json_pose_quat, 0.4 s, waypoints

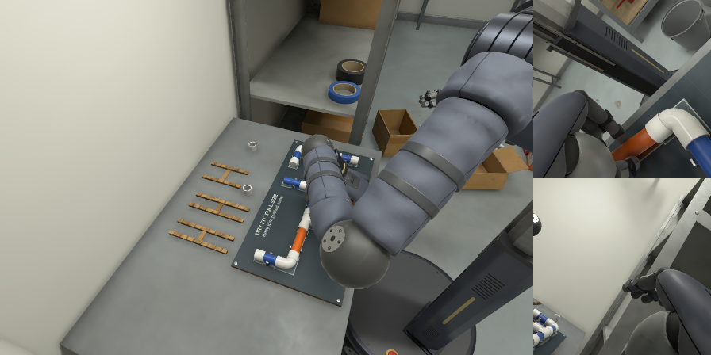R 258 -102 152, 61 61 -50, 36 35 86, 96, tips 15 -12 123, 21 106 124, 4 106 125, -13 107 122, -28 104 102. L 230 241 35, 11 -19 -98, 88 48 1, 7, tips 16 -31 124, 15 -60 126, 7 -45 63, -10 -43 56, -22 -42 51. Camera -36 718 700, 54 -41 -73, -61 -79 -1
{"right": {"position": [0.258, -0.102, 0.152], "rotation": [0.192, 0.333, 0.800, 0.460], "gripper": 0.096, "thumb": [0.015, -0.012, 0.123], "index": [0.021, 0.106, 0.124], "middle": [0.004, 0.106, 0.125], "ring": [-0.013, 0.107, 0.122], "little": [-0.028, 0.104, 0.102]}, "left": {"position": [0.230, 0.241, 0.035], "rotation": [0.095, 0.505, 0.856, -0.052], "gripper": 0.007, "thumb": [0.016, -0.031, 0.124], "index": [0.015, -0.060, 0.126], "middle": [0.007, -0.045, 0.063], "ring": [-0.010, -0.043, 0.056], "little": [-0.022, -0.042, 0.051]}}

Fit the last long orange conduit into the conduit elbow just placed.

{"right": {"rotation": [0.193, 0.334, 0.800, 0.460]}, "left": {"position": [0.228, 0.243, 0.031], "rotation": [0.041, 0.508, 0.860, -0.023], "gripper": 0.000, "thumb": [0.017, -0.048, 0.118], "index": [0.019, -0.043, 0.119], "ring": [-0.010, -0.042, 0.056]}}
